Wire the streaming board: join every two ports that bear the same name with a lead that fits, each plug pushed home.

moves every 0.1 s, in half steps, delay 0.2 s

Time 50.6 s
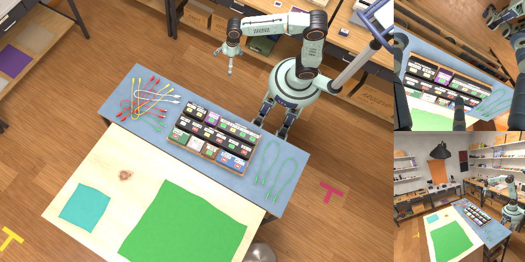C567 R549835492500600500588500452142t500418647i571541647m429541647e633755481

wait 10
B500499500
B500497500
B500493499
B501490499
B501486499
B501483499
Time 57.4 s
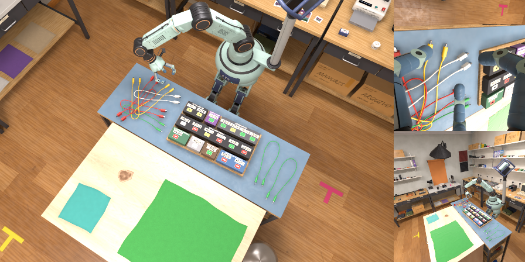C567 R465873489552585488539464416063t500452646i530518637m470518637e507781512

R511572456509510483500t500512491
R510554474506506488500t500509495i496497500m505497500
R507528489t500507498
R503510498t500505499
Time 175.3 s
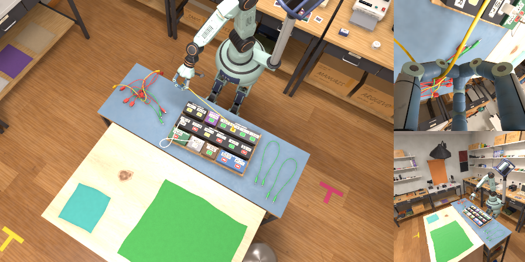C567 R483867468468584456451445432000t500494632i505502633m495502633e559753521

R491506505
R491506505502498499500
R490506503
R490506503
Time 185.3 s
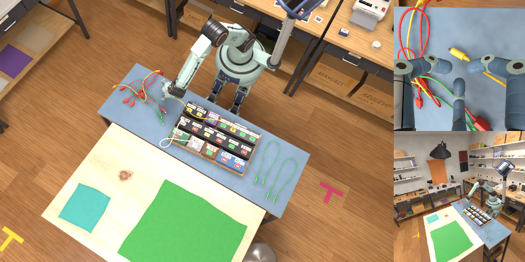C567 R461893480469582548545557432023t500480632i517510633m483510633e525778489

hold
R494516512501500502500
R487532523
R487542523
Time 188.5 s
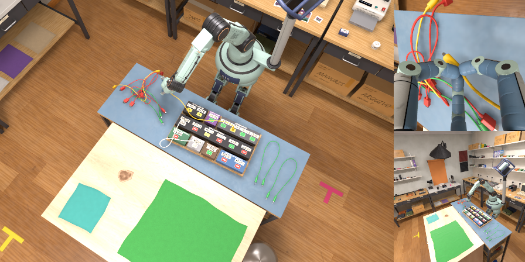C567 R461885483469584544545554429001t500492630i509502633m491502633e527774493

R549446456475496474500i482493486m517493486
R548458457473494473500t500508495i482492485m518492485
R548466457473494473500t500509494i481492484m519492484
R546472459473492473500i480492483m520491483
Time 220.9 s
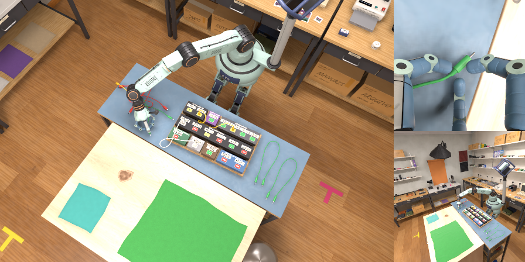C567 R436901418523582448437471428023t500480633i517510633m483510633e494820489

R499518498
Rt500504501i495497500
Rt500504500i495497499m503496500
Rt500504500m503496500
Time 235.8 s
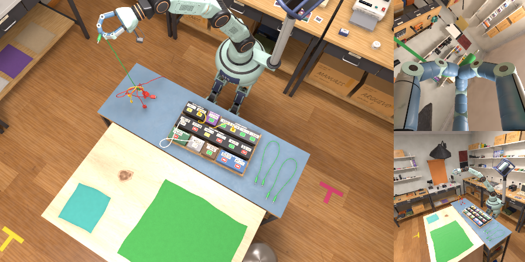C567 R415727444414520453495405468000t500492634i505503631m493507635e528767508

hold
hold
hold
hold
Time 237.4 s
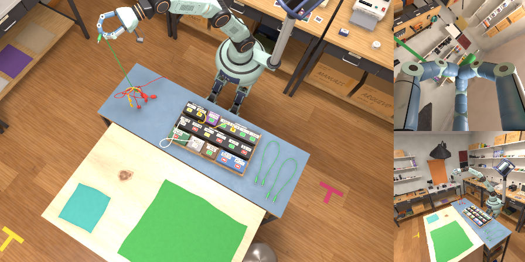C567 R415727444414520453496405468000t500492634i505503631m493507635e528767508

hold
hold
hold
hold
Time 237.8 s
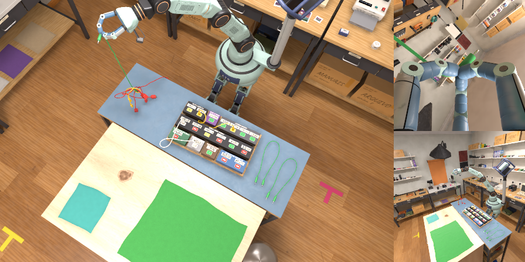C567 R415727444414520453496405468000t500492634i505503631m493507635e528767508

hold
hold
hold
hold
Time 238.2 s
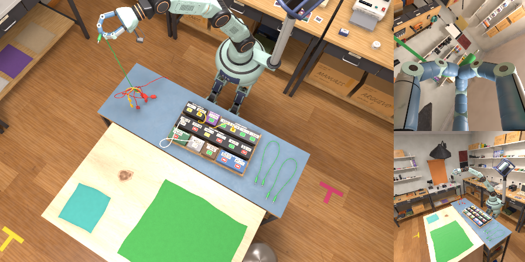C567 R415727444414520453496405468000t500492634i505503631m493507635e528767508

hold
hold
hold
hold
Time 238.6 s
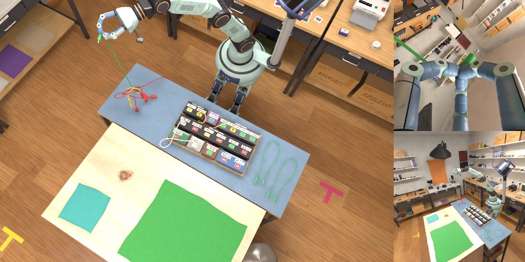C567 R415727444414520453496405468000t500492634i505503631m493507635e528767508

hold
hold
hold
hold
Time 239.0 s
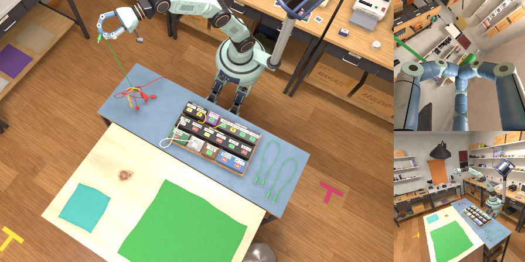C567 R415727444414520453496405468000t500492634i505503631m493507635e528767508

hold
hold
hold
hold
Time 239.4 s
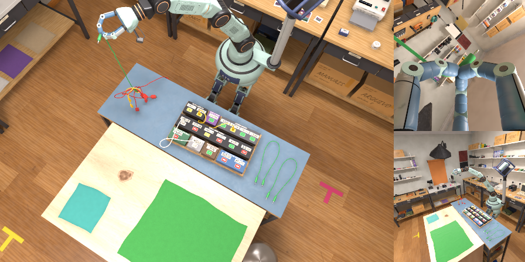C567 R415727444414520453496405468000t500492634i505503631m493507635e528767508

hold
R489528483500498497500
R480556468502496493500
R475570459504496492500
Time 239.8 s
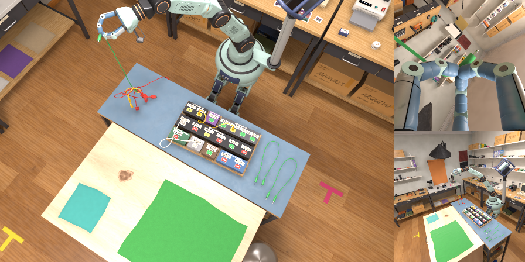C567 R415727444414520453496405468000t500492634i505503631m493507635e528767508

R478584462504496489500
R486652475513498475500
R495710491522500460500
R501586502509500483500
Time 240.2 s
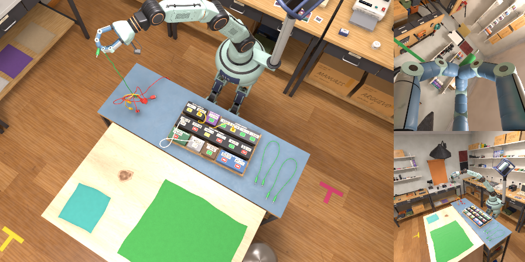C567 R410741436417526451491406466000t500492634i505503631m493507635e526769505

R501384502489500521500
R505342503485500530500t500523478i476486473m528481465
R501520502502500496500t500520482i480488479m525482471
R496652498515500470500t500521481i479487477m526482469
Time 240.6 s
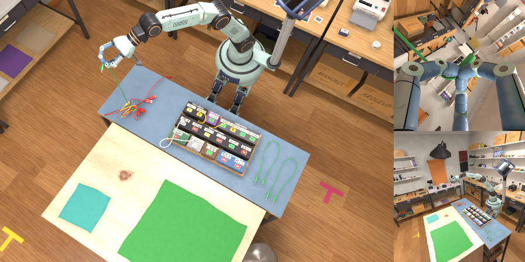C567 R409754435419534452484409462000t500492634i505503631m493507635e528768505

R497542500504500492500t500523479i477486474m528481466
R501356502485500530500t500524477i476485472m528480463
R507352505485500530500t500523478i477486473m527481465
R501530502503500495500t500520483i480488480m524483472
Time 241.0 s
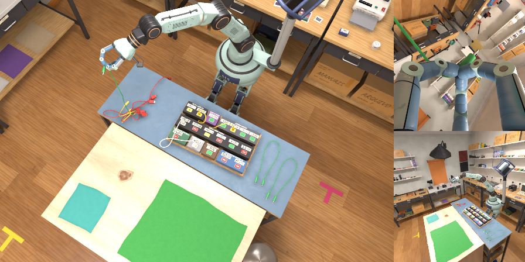C567 R409761435421539453480410460000t500492634i505503631m493507635e528768506

R495660497517500469500t500521481i479487477m526482469
R499562498506500488500t500523478i477486473m528481465
R503386500487500523500t500524477i476485472m528480463
R505322503480498536500
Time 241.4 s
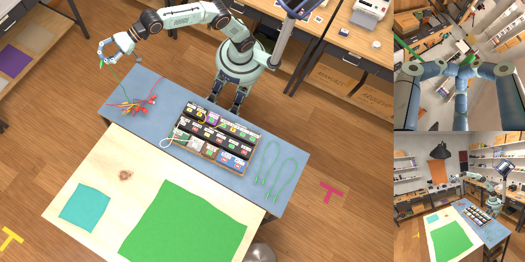C567 R409760435420538453481410461000t500492634i505503631m493507635e528767506

R501462502496500508500t500522479i478486475m527481467
R496624498514502476500t500524477i476485472m528480463
R498640497515500473500
R501490502498500501500
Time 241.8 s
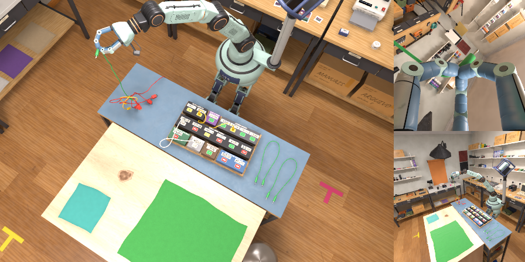C567 R410741435417525450492406467000t500492634i505503631m493507635e526769505

R502354503485500530500
R502322503481498538500
R500394500486498524500
R497462500
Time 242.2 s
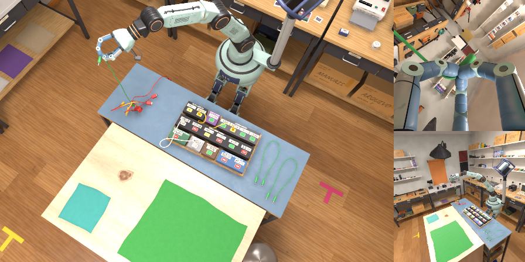C567 R409749435418529451488407465000t500492634i505503631m493507635e527768505

hold
hold
hold
hold
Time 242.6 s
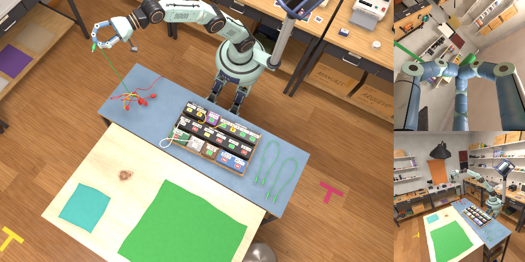C567 R410729435415513449502404472000t500492634i505503631m493507635e523771504

hold
hold
hold
hold
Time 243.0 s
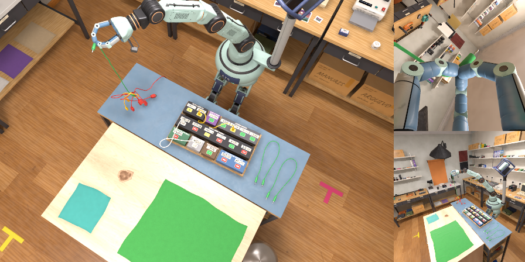C567 R409729435415513449502404472000t500492634i505503631m493507635e523771504

hold
hold
hold
hold
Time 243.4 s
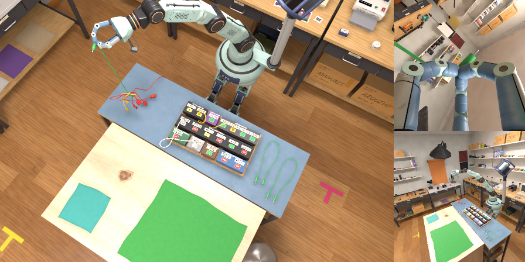C567 R410729435415513449502404472000t500492634i505503631m493507635e523771504

hold
hold
hold
hold
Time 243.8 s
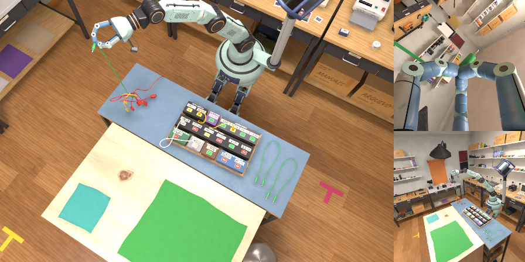C567 R410729435415513449502404472000t500492634i505503631m493507635e523771504

hold
hold
hold
hold
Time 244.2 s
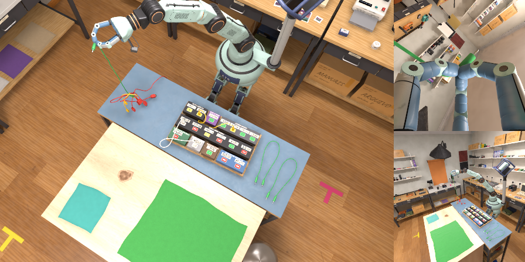C567 R410729435415513449502404472000t500492634i505503631m493507635e523771504

hold
hold
hold
hold
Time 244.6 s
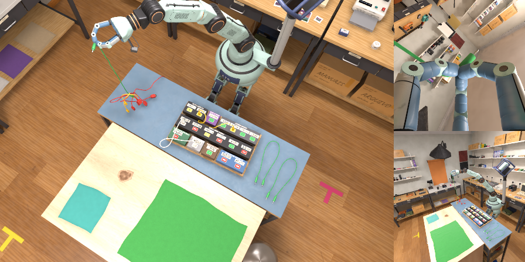C567 R410729435415513449502404472000t500492634i505503631m493507635e523771504

hold
hold
hold
hold
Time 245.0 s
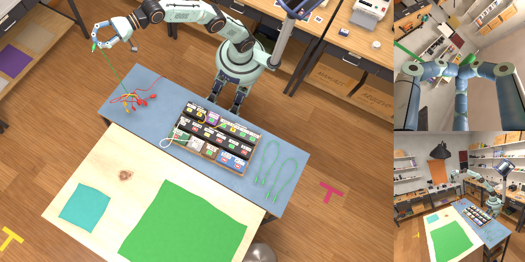C567 R410729435415513449502404472000t500492634i505503631m493507635e523771504

hold
hold
hold
hold
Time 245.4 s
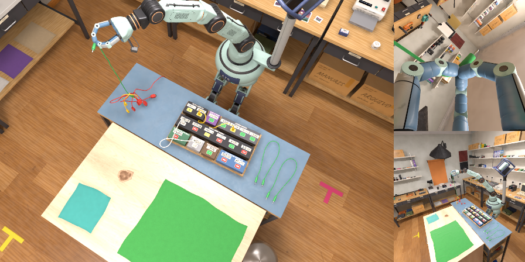C567 R410729435415513449502404472000t500492634i505503631m493507635e523771504

hold
hold
hold
hold
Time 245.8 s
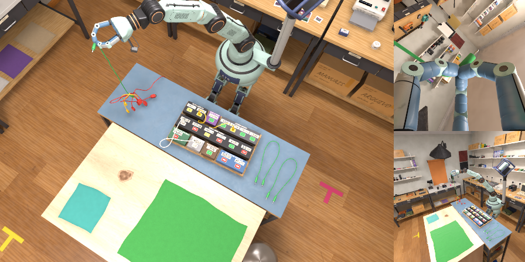C567 R410729435415513449502404472000t500492634i505503631m493507635e523771504

hold
hold
hold
hold
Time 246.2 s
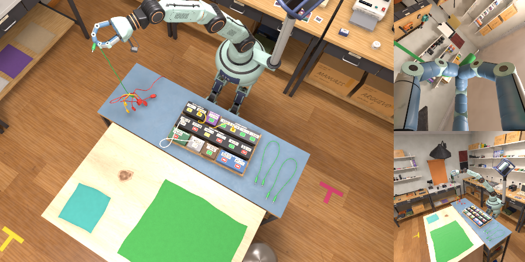C567 R410729435415513449502404472000t500492634i505503631m493507635e523771504

hold
hold
hold
hold
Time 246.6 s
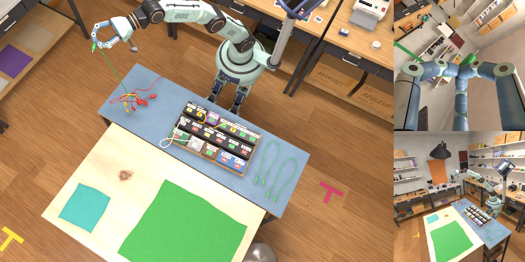C567 R410729435415513449502404472000t500492634i505503631m493507635e523771504

R500580500509502483500
R499662498520502464500
R500700500525500457500
R497740500526500452500
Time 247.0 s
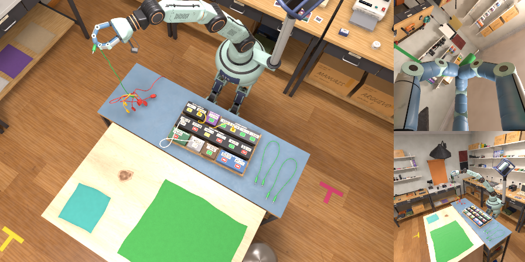C567 R409736435416519450497405470000t500492634i505503631m493507635e525769505

R498734501524502456500
R500540500505502491500
R503322500485500530500
R508266504476498541500
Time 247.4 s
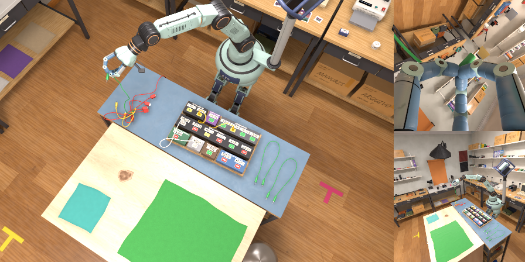C567 R409779435425549455471415456000t500492634i505503631m493507635e528768505

R505316503480498536500
R497348500482498535500
R496356498483500534500
R500394500487500525500
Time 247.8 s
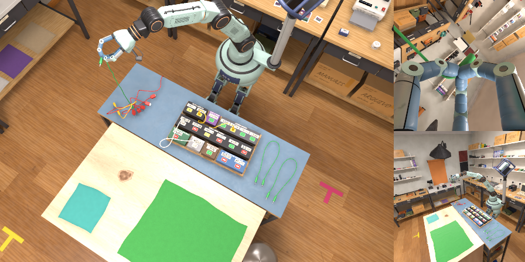C567 R410751435419532451486408464000t500492634i505503631m493507635e527768506

R500454500
Rt500524478m528480464
Rt500521481i479487478m525482470
Rt500519484i482489482m523484475
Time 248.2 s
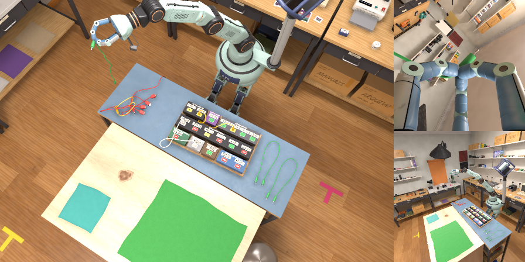C567 R410726435415511449504404473000t500492634i505503631m493507635e521774503

hold
hold
hold
hold
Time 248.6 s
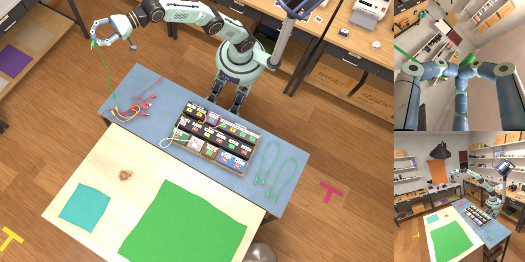C567 R409725435415510449505404473000t500492634i505503631m493507635e521773503

hold
hold
hold
hold
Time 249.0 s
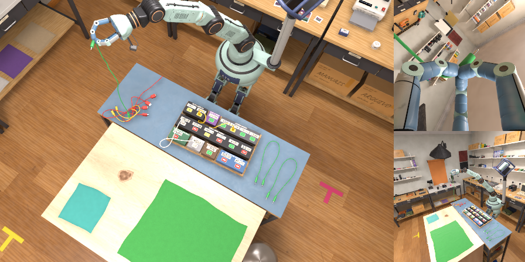C567 R409725435415510449505404473000t500492634i505503631m493507635e521773503

hold
hold
hold
hold
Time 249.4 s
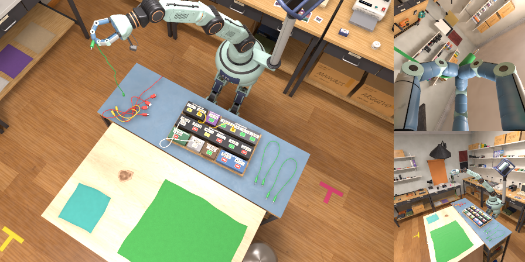C567 R409725435415510449505404473000t500492634i505503631m493507635e521773503

hold
hold
hold
hold
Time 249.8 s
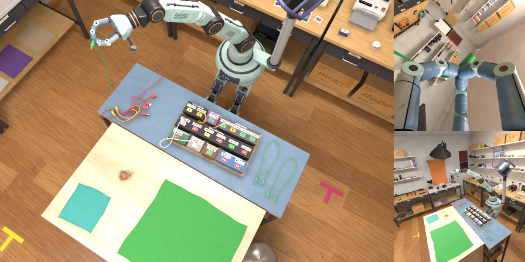C567 R409725435415510449505404473000t500492634i505503631m493507635e521773503

hold
hold
hold
hold
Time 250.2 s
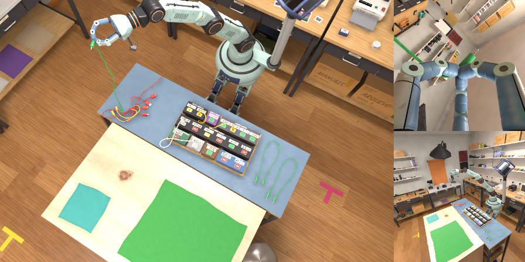C567 R409725435415510449505404473000t500492634i505503631m493507635e521773503

hold
hold
hold
hold
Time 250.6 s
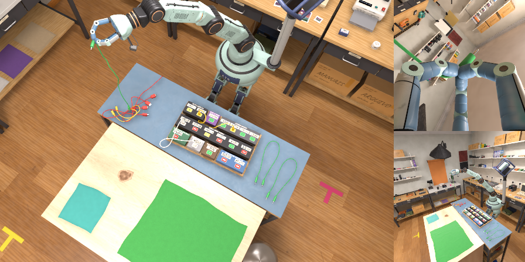C567 R409725435415510449505404473000t500492634i505503631m493507635e521773503

hold
hold
hold
hold
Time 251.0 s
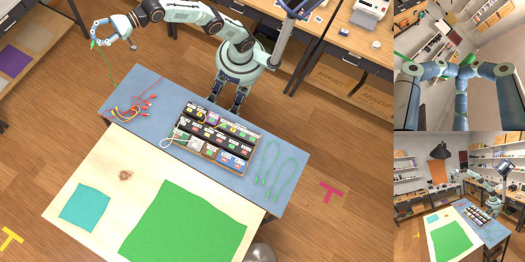C567 R409725435415510449505404473000t500492634i505503631m493507635e521773503

hold
hold
hold
hold
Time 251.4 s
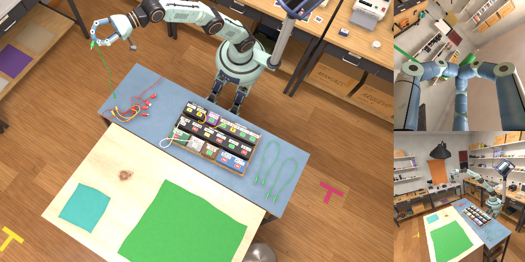C567 R409725435415510449505404473000t500492634i505503631m493507635e521773503

hold
hold
hold
hold
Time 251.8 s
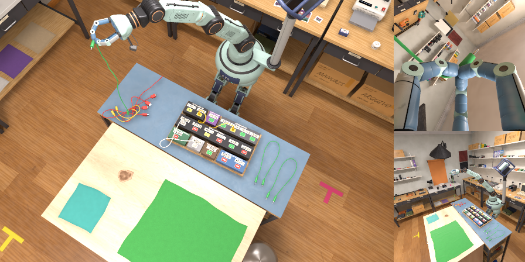C567 R409725435415510449505404473000t500492634i505503631m493507635e521773503

hold
hold
hold
hold
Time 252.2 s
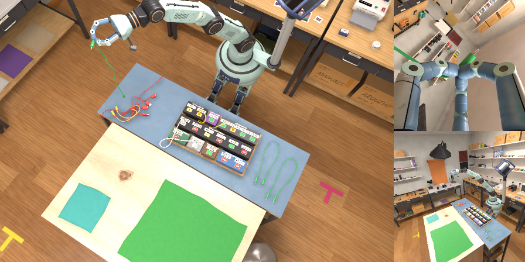C567 R409725435415510449505404473000t500492634i505503631m493507635e521773503

hold
hold
hold
hold
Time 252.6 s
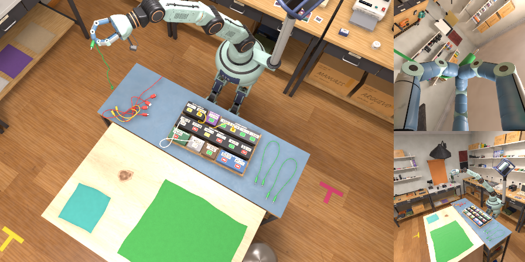C567 R409725435415510449505404473000t500492634i505503631m493507635e521773503

hold
hold
hold
hold
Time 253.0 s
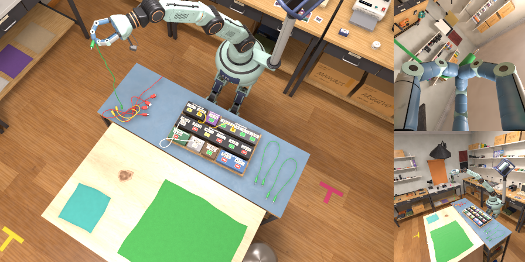C567 R409725435415510449505404473000t500492634i505503631m493507635e521773503

hold
hold
hold
hold
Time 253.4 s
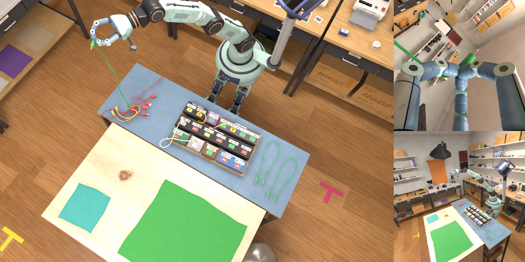C567 R409725435415510449505404473000t500492634i505503631m493507635e521773503

hold
hold
hold
hold
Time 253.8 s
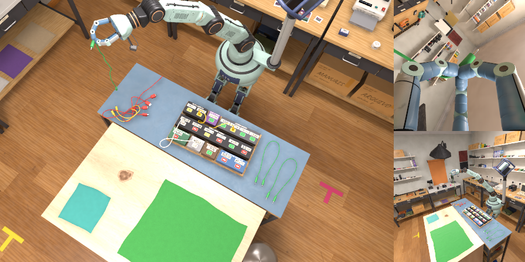C567 R409725435415510449505404473000t500492634i505503631m493507635e521773503

hold
hold
hold
hold
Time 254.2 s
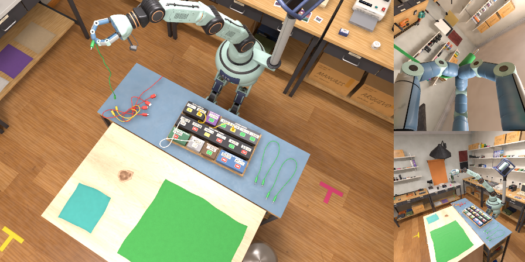C567 R409725435415510449505404473000t500492634i505503631m493507635e521773503

hold
hold
hold
hold
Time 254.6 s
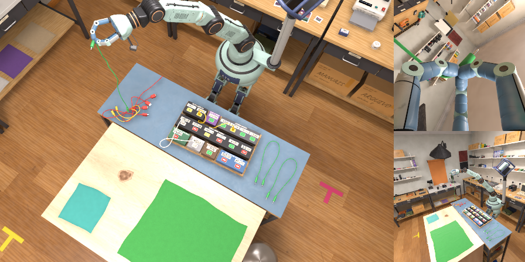C567 R409725435415510449505404473000t500492634i505503631m493507635e521773503

hold
hold
hold
hold
